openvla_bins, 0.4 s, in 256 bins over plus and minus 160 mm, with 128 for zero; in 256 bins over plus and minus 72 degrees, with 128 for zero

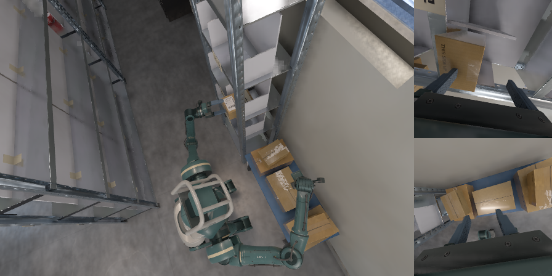R 488 231 1073, 31 12 94, 39 89 -24, 56. L 95 -190 1205, 97 -24 -9, -18 -37 -91, 110. Base. Camera 1619, -19 -37 -91

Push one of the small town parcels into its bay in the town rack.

128 128 128 128 128 128 130 160 114 126 128 128 128 255 128 128 128
